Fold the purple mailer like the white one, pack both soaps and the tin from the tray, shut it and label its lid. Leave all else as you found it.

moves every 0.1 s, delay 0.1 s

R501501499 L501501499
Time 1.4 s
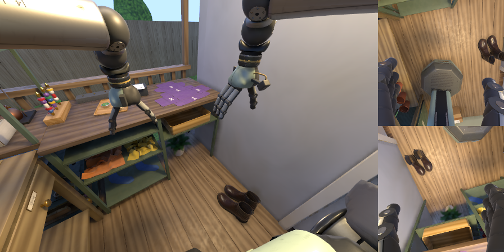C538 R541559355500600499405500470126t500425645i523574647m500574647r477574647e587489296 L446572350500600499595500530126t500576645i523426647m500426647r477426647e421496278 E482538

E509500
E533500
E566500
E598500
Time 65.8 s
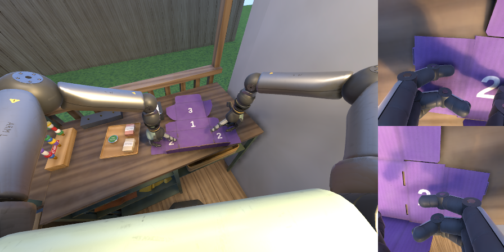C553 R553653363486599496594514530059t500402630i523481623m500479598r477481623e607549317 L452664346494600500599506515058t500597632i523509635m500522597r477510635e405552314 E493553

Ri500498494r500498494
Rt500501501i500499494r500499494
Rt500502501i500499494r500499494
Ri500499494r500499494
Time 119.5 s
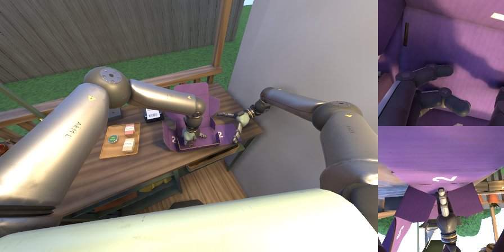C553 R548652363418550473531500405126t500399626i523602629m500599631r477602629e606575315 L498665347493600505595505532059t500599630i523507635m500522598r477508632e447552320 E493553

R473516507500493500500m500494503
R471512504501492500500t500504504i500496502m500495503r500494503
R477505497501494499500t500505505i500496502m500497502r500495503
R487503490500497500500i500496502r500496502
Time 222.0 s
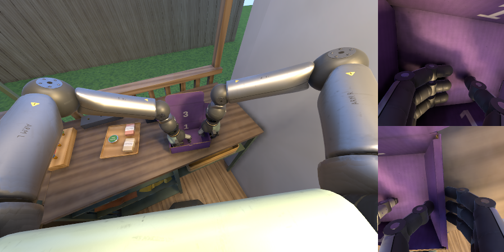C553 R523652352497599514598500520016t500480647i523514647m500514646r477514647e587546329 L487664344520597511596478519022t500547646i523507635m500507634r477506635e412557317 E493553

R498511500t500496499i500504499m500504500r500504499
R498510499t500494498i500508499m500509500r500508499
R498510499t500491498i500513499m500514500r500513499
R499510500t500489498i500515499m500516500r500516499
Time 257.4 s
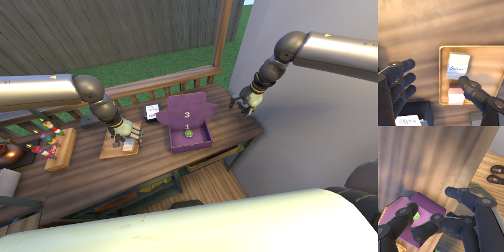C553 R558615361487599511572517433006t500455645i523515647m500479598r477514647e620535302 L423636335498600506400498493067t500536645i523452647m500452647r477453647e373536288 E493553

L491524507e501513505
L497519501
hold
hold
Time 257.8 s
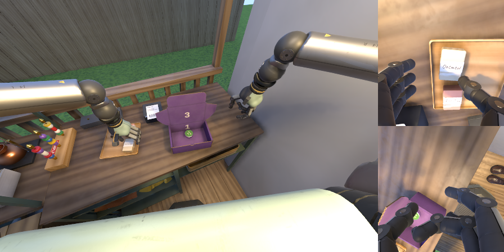C553 R558616361487599511572517433006t500455645i523515647m500479598r477514647e620535302 L419643339497600505400497494067t500536645i523452647m500452647r477453647e373541289 E493553

hold
L500501499
Lt500510500i500510500m500508500r500510500
Lt500518500i500513501m500513501r500512501
Lt500518500i500513501r500512501
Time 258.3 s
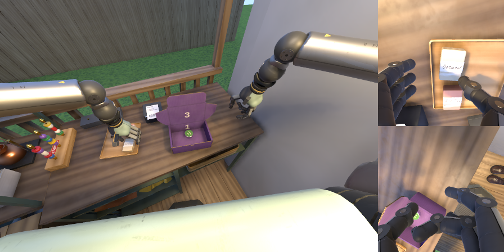C553 R558616361487599511572517433006t500455645i523515647m500479598r477514647e620535302 L419643339497600505400497494067t500538645i523454647m500453647r477454647e373541290 E493553

Lt500514499i500512500m500511500r500511500
Lt500511500i500512500m500511500r500511500
Lt500509500i500512499m500511500r500511500
Lt500507500i500511499m500510500r500510500
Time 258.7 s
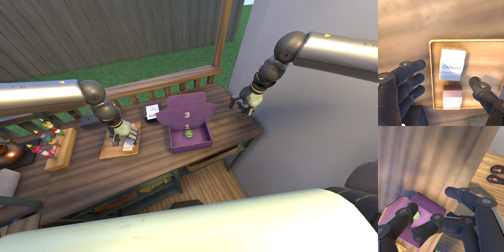C553 R558616361487599511572517433006t500455645i523515647m500479598r477514647e620535302 L419643339497600505400497494070t500555645i523470648m500468647r477469647e373541290 E493553

Lt500508500i500509499m500511499r500510499
Lt500507499
Lt500507500
Lm500502500r500502500
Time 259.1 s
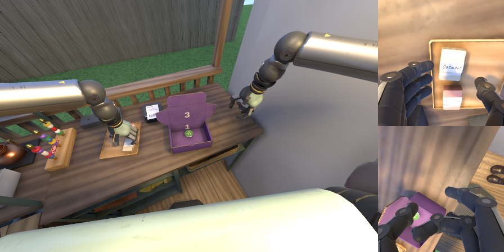C553 R558616361487599511572517433006t500455645i523515647m500479598r477514647e620535302 L419643339497600505400497494067t500564645i523481647m500480647r477480647e373541290 E493553

hold
Lt500501500
L500503500
L499514502500501500500
L498526504
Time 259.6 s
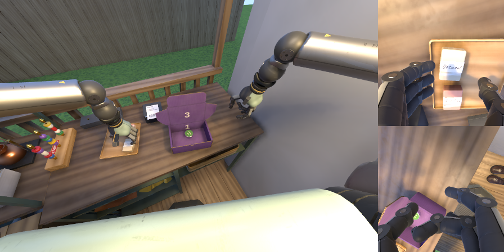C553 R558616361487599511572517433006t500455645i523515647m500479598r477514647e620535302 L419644339497600505400497494069t500569645i523482647m500482647r477482647e373541290 E493553

L498529504500501500500
L499526503
L499521501
L499516499
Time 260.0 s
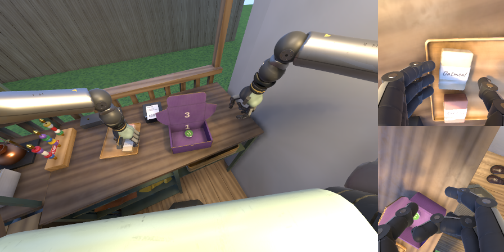C553 R558616361487599511572517433006t500455645i523515647m500479598r477514647e620535302 L419655341497600505400497495069t500569645i523482647m500482647r477482647e375547293 E493553

L500509498
hold
L500501499
hold
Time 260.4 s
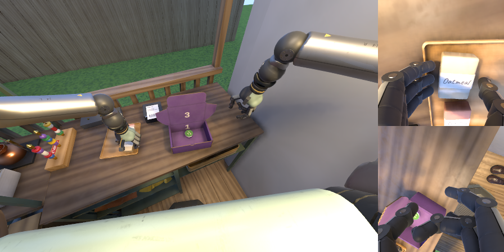C553 R558616361487599511572517433006t500455645i523515647m500479598r477514647e620535302 L418659341497600505400497495069t500569645i523482647m500482647r477482647e375549293 E493553

Lt500490500i500507501m500508500r500508500
Lt500485502i500514495m500514495r500514495
Lt500485501i500514494m500514494r500514494
Lt500485500i500514494m500514494r500514494
Lt500485500i500513493m500513493r500513493
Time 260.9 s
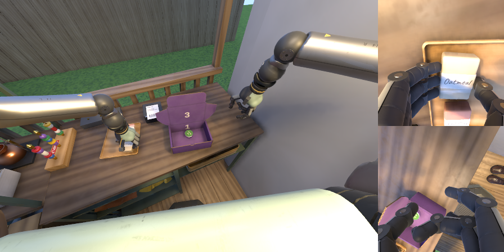C553 R558616361487599511572517433006t500455645i523515647m500479598r477514647e620535302 L418659341497600505400497495049t500559646i523493643m500493643r477493643e375550293 E493553

Lt500480500i500513493m500513493r500513493
Lt500474500m500512493r500512493
Lm500511494r500511494
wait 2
L501489499
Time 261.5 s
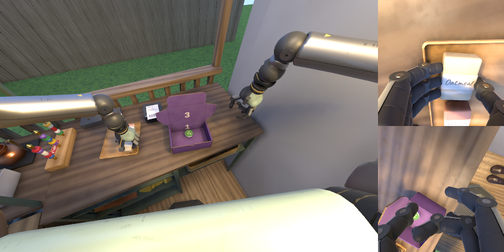C553 R558616361487599511572517433006t500455645i523515647m500479598r477514647e620535302 L418659341497600505400497495047t500559645i523495642m500495642r477495642e375550293 E493553

L503476499e499482497
L503463499e499475495
L503455499e497473492
L508459499e501477496
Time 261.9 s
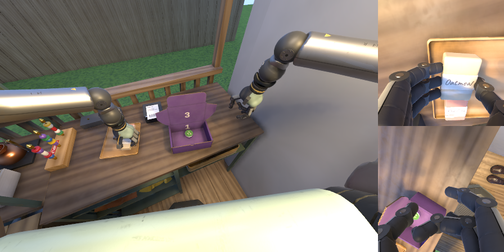C553 R558615361487599511572517433006t500455645i523515647m500479598r477514647e620535302 L419649341497600505400497495047t500559645i523495642m500495642r477495642e375544292 E493553

L518468500500499500500e510480505
L533483502500498500500e519487516
L545495503500497500500e528492525
L551501503500497500500e535495529
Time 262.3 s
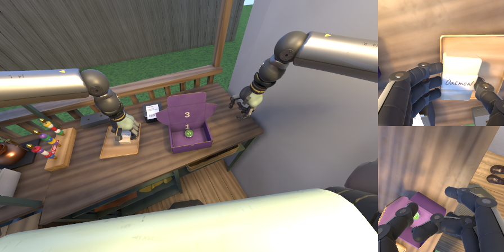C553 R558615361487599511572517433006t500455645i523515647m500479598r477514647e620535302 L427635341497600506400497494047t500559645i523495642m500495642r477495642e378536294 E493553

L552501503500497500500
L551501502500497500500
L551501501500497499500e542492523
L551501501500497499500e545486520
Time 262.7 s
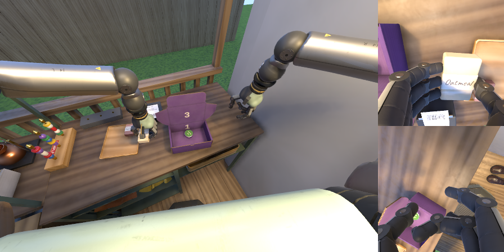C553 R558615361487599511572517433006t500455645i523515647m500479598r477514647e620535302 L450635343496600505401497489047t500559645i523495642m500495642r477495642e393536305 E493553

L549500502500498500500e546491518
L550500502500498500500e544498516
L550501502500497499500e545503514
L549501502500497499500e545503511
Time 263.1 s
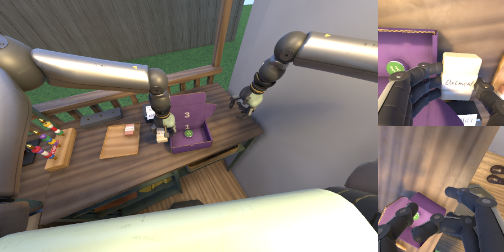C553 R558616361487599511572517433006t500455645i523515647m500479598r477514647e619535302 L472635344496600505401497485047t500559645i523495642m500495642r477495642e413534314 E493553

L547503502500497499500e544503508
L535512501501498500500
L522519500501499500500
L509514500
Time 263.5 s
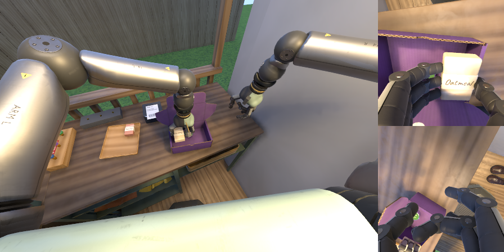C553 R558615361487599511572517433006t500455645i523515647m500479598r477514647e619535302 L491637345496600505402497481047t500559645i523495642m500495642r477495642e431537318 E493553

L501505500
hold
hold
hold
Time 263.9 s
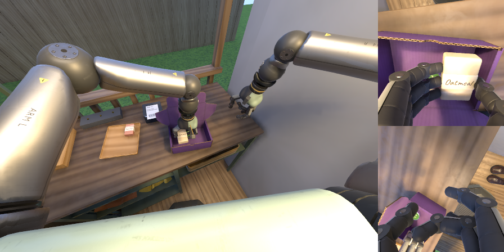C553 R558615361487599511572517433006t500455645i523515647m500479598r477514647e619534302 L494641345496600505402497480047t500559645i523495642m500495642r477495642e434540319 E493553

hold
hold
L498501499
hold
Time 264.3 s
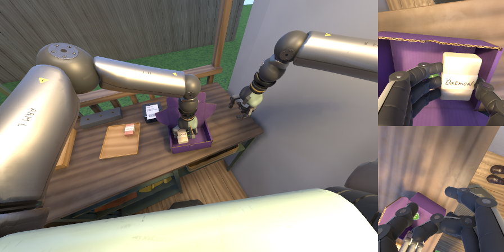C553 R558615361487599511572517433006t500455645i523515647m500479598r477514647e619535302 L494641345496600505402497480047t500559645i523495642m500495642r477495642e434540319 E493553

hold
L499500498
hold
L498507499
L497519499500499500500
L497526498
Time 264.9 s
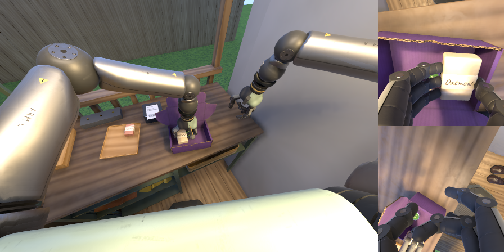C553 R558615361487599511572517433006t500455645i523515647m500479598r477514647e619535302 L494642345496600505402497480047t500559645i523495642m500495642r477495642e433541319 E493553

L498526499
L499524499
L499520499
L499516498
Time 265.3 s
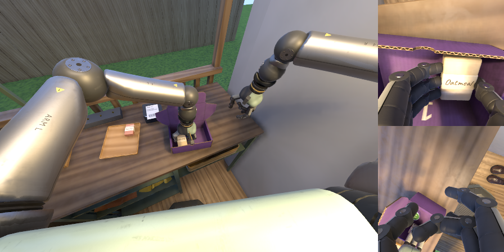C553 R558615361487599511572517433006t500455645i523515647m500479598r477514647e619534302 L493653345496600505402497479047t500559645i523495642m500495642r477495642e435548320 E493553

L499513499
L499508499e503499500
L499503499
hold
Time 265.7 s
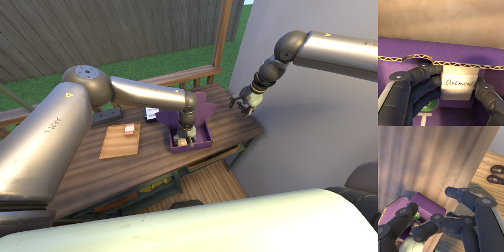C553 R558615361487599511572517433006t500455645i523515647m500479598r477514647e619535302 L493659345496600505402497479047t500559645i523495642m500495642r477495642e436551320 E493553

hold
Lt500507500i500490503m500490503r500490503
hold
Li500489503m500489503r500489503
L499501499t500508499i500490501m500490501r500490501
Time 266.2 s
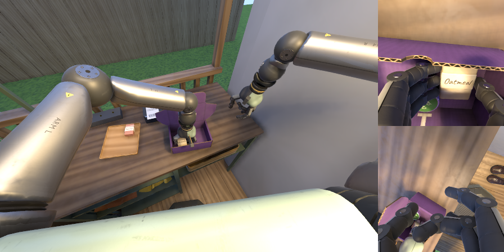C553 R558615361487599511572517433006t500455645i523515647m500479598r477514647e619535302 L493659345496600505402497480055t500562645i523490644m500490644r477490644e436551320 E493553

Lt500507499i500497500m500497500r500497500
Lt500506499i500501499m500501499r500500499
Lt500502500i500503501m500503501r500503501
Lt500503500i500502501m500502501r500502501
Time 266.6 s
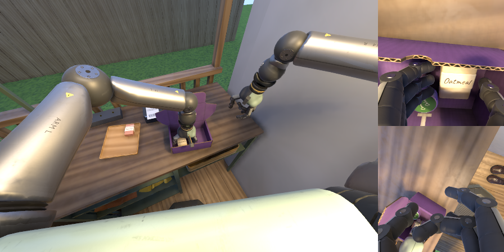C553 R558615361487599511572517433006t500455645i523515647m500479598r477514647e619535302 L493659345496600505402497480069t500570644i523483645m500483645r477483644e436551320 E493553

Lt500506499
Lt500508498i500501500m500501500r500501500
Lt500510497
Lt500508497
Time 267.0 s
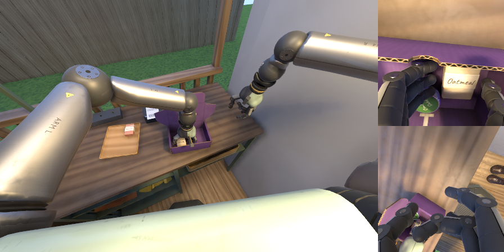C553 R558615361487599511572517433006t500455645i523515647m500479598r477514647e619535302 L493659345496600505402497480072t500575644i523485646m500485646r477485645e436551320 E493553

Lt500505497
Lt500499499
Lt500495500
L500500499t500490501
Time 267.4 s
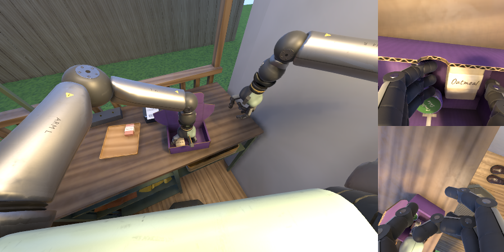C553 R558615361487599511572517433006t500455645i523515647m500479598r477514647e619535302 L493659345496600505402497480076t500579642i523485646m500485646r477485645e436551320 E493553

L501490499t500491502
L503476499t500494503i500500501m500500501r500500501
L502463500t500497502
L500456499
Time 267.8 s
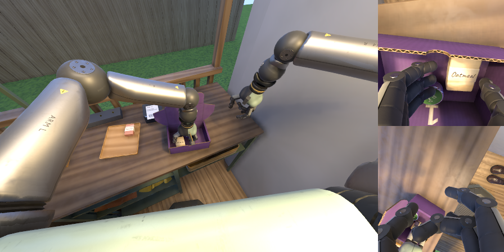C553 R558615361487599511572517433006t500455645i523515647m500479598r477514647e619535302 L494652345496600505402497480068t500570644i523485646m500485646r477485646e435548320 E493553

L491461497499500500500e488469495
L480470495
L465483493498501500500
L455494491498501499500
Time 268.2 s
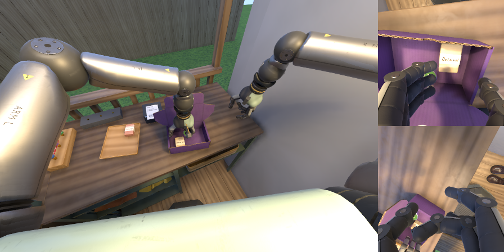C553 R558616361487599511572517433006t500455645i523515647m500479598r477514647e619535302 L488637344496600504402497480067t500569645i523485647m500485647r477485646e429537318 E493553

L450499491498500499500
L450500491498501500500e458492486
L450500490498501500500e460491483
L451499490498501500500e460493481
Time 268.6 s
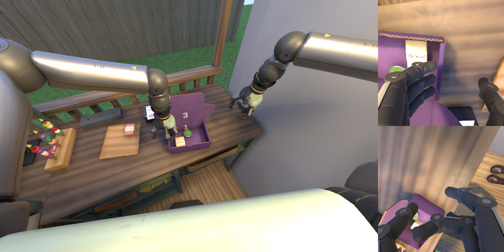C553 R558616361487599511572517433006t500455645i523515647m500479598r477514647e620535302 L467635340497600501402498481066t500569645i523485647m500485647r477485646e410535313 E493553

L450499494497501500500e462495480
L452500499e468496481
L455501511498500500500e477497485
L459501523498500500500e488497491
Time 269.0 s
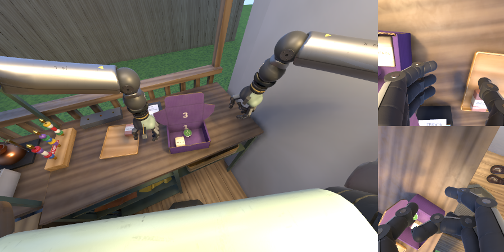C553 R558615361487599511572517433006t500455645i523515647m500479598r477514647e620535302 L446635339498600498402498482066t500569645i523485647m500485647r477485646e393534305 E493553

L461501530497501500500
L461500532
L461500532498501500500
L461501531
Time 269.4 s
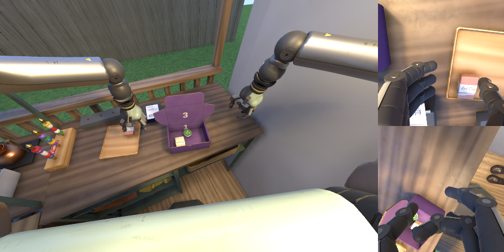C553 R558615361487599511572517433006t500455645i523515647m500479598r477514647e620535302 L429635353499600494401498484066t500569645i523485647m500485647r477485646e389534302 E493553

L464502529499500500500
L466505527498500500500
L476515520
L488526509e511511509
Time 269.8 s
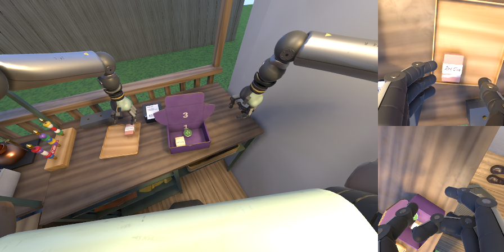C553 R558615361487599512572517433006t500455645i523515647m500479598r477514647e620535302 L414636366499600491401498484066t500569645i523485647m500485647r477485646e393537306 E493553

L496521502
L499508499
hold
hold
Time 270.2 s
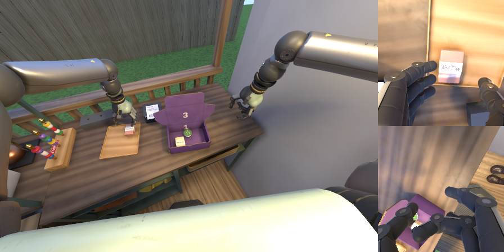C553 R558615361487599511572517433006t500455645i523515647m500479598r477514647e620535302 L412643367499600491401497484066t500569645i523485647m500485647r477485646e396541308 E493553

L500501499i500497500m500497500r500497500
L500501499500501500500
hold
hold
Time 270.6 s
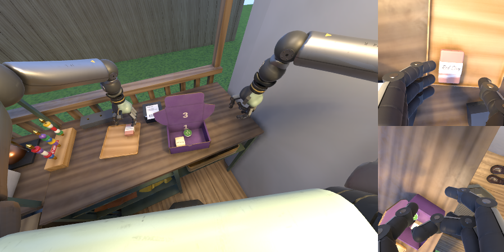C553 R558615361487599511572517433006t500455645i523515647m500479598r477514647e620535302 L412643367499600491401497485069t500569645i523483647m500483647r477483646e396541308 E493553

hold
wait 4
L499514500
L499527501500501500500
L499531501
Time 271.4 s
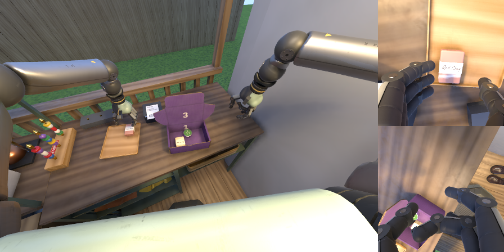C553 R558615361487599511572517433006t500455645i523515647m500479598r477514647e620535302 L412645368499600491401497485069t500569645i523482647m500482647r477482646e396542308 E493553

L500526501e503520504
L500521499
L499515499
L500508499
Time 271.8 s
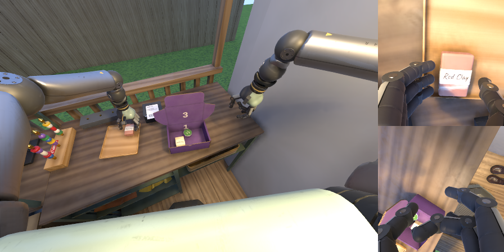C553 R558615361487599511572517433006t500455645i523515647m500479598r477514647e620534302 L412656368499600490401497486069t500569645i523482647m500482647r477482646e397551310 E493553

hold
hold
hold
Lt500483502i500514495m500513495r500514494
Lm500514495r500514495
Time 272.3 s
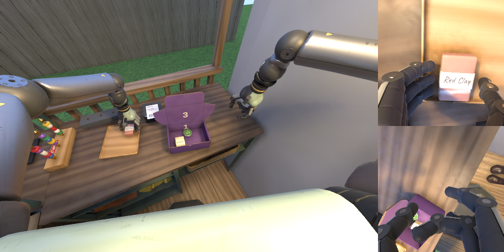C553 R558615361487599511572517433006t500455645i523515647m500479598r477514647e620534302 L412658368499600491401497486069t500569645i523482647m500482647r477482646e398552310 E493553

Lt500484501i500514494m500514494r500514494
Lt500486499i500513493m500512494r500512494
Lt500482500i500513493m500513493r500513493
Lt500476500i500513493m500513493r500513493
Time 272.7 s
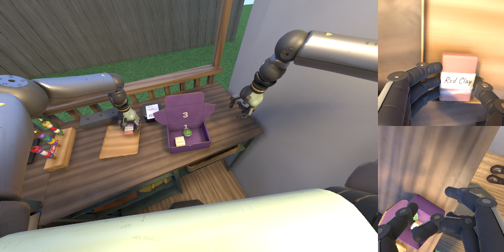C553 R558615361487599511572517433006t500455645i523515647m500479598r477514647e620534302 L412658368499600491401497486048t500559645i523494642m500494642r477494642e398552310 E493553

Lt500474501i500513493m500513493r500513493
hold
Lm500513493r500513493
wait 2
L501489499
L502475499
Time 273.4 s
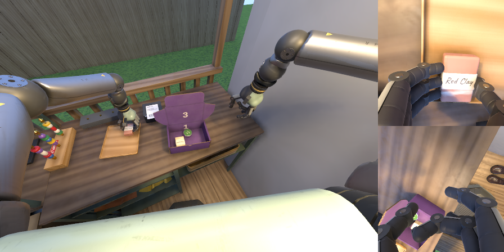C553 R558615361487599511572517433006t500455645i523515647m500479598r477514647e620534302 L412658368499600491401497486046t500559645i523495641m500495641r477496641e398552310 E493553

L502462499
L502456498500501500500
L505459494500506500500
L510468489500512500500
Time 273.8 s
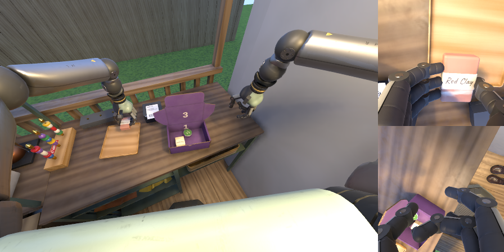C553 R558615361487599511572517433006t500455645i523515647m500479598r477514647e620534302 L413641368499600492401497487046t500559645i523495641m500495641r477496641e395543308 E493553

L519483482500521500500e499478495
L525495477500528500500e501482497
L527501475500531501500e502486498
L527501474500532501500e502488498
